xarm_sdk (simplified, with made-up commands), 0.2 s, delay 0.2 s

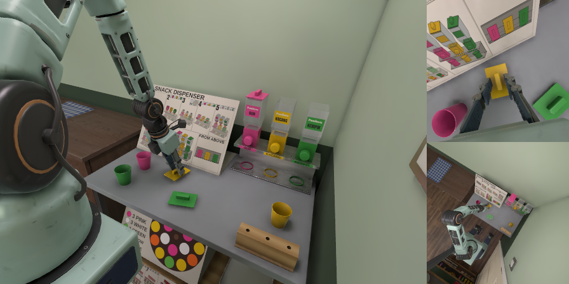R 501 128 34, 35 -7 -94, -21 -98 0, 34. Base. Camera -32 -270 506, 80 37 -48, 45 -89 5
arm.set_servo_cartesian([501.3, 127.6, 34.5, -179.9, -20.6, -12.0])
arm.set_gripper_position(211)
base.move(0.0, 0.0, 0.0)

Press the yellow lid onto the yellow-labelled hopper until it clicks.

arm.set_servo_cartesian([501.0, 127.5, 33.6, -180.1, -20.4, -11.9])
arm.set_gripper_position(8)
